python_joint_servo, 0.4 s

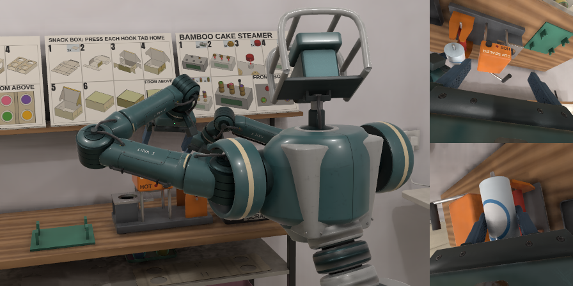R joints 81 6 -65 81 -129 80 86, 589 80 178, 57 32 -76, -16 -86 -48, 51. L joints 108 52 -73 121 -100 103 -120, 451 216 281, 58 9 -81, 3 99 13, 110. Torso joints 256. Base. Camera -1021 777 582, 88 -43 -19, -44 -90 -2
right.servo_j([1.415, 0.106, -1.143, 1.410, -2.252, 1.390, 1.498])
right.gripper.move(0.051)
left.servo_j([1.882, 0.914, -1.272, 2.117, -1.740, 1.791, -2.086])
left.gripper.move(0.110)
torso.move(0.256)
base.move(0.000, 0.000, 0.000)

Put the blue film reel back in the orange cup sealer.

right.servo_j([1.364, 0.119, -1.171, 1.424, -2.291, 1.346, 1.510])
right.gripper.move(0.042)
left.servo_j([1.882, 0.915, -1.272, 2.118, -1.740, 1.791, -2.085])
